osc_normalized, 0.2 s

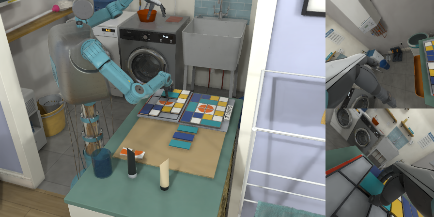R 509 -174 46, 13 7 -99, 68 72 14, 52, tips 15 12 124, 21 79 125, 4 79 126. L 537 62 497, 0 0 -100, -100 0 0, 96, tips 15 12 123, 21 -106 124, 4 -106 125. Base. Camera -360 -1849 1084, 38 77 -52, 89 -45 -1

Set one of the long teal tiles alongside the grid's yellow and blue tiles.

[-0.001, -0.003, 0.016, -0.001, 0.007, 0.000, -0.16, 0.000, -0.019, 0.000, 0.000, 0.014, 0.000, -0.001, 0.013, 0.001, 0.000, 0.000, 0.000, 0.000, 0.000, 0.000, -1.00, 0.000, 0.000, 0.000, 0.000, 0.000, 0.000, 0.000, 0.000, 0.000, 0.000, 0.000, 0.000]
